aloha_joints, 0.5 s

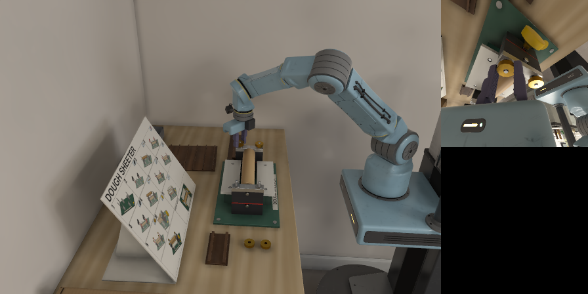R joints -34 44 -63 103 25 73 156, 553 -56 127, 0 1 -100, -67 -74 -1, 27. Torso joints 517. Base. Camera 521 1126 783, 8 -86 -50, -100 -9 -1
[-0.596, 0.773, -1.103, 1.799, 0.436, 1.277, 2.720, 0.37, 0.517, 0.000, 0.000, 0.000]

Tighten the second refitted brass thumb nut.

[-0.604, 0.775, -1.119, 1.805, 0.440, 1.285, 2.752, 0.53, 0.517, 0.000, 0.000, 0.000]
